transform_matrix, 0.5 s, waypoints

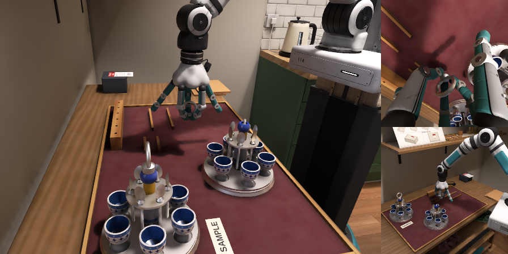R 618 -18 123, 1 0 -100, 35 94 0, 17, tips 0 -16 147, 95 -31 143, 10 14 147, -10 13 146, -100 -33 140. Base. Camera 937 601 431, -42 -79 -45, -89 45 4
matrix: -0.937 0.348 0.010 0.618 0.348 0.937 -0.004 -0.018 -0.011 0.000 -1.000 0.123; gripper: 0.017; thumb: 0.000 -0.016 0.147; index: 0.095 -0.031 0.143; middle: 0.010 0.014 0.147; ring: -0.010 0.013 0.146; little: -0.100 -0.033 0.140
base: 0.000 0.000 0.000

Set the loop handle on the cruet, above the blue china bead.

matrix: -0.984 0.176 0.015 0.573 0.176 0.984 -0.011 0.107 -0.017 -0.008 -1.000 0.197; gripper: 0.003; thumb: 0.000 -0.007 0.142; index: 0.100 -0.032 0.139; middle: 0.006 0.007 0.143; ring: -0.006 0.008 0.143; little: -0.101 -0.033 0.140
